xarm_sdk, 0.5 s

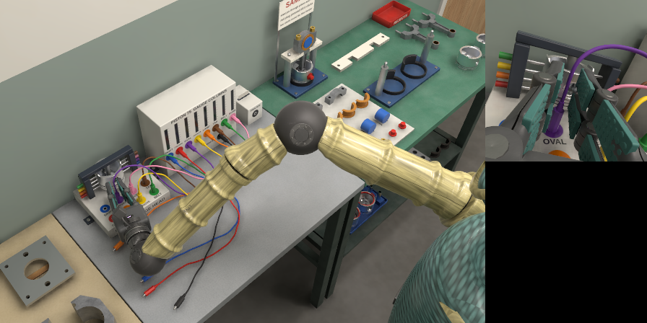R 924 198 90, 92 -40 0, -40 -92 2, 18. Camera 131 654 1174, 41 -52 -75, -78 -63 0
arm.set_servo_cartesian([924.1, 197.9, 89.6, 80.9, -89.0, 75.8])
arm.set_gripper_position(133)

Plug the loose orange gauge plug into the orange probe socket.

arm.set_servo_cartesian([912.4, 202.2, 92.9, 127.2, -89.0, 29.4])
arm.set_gripper_position(148)
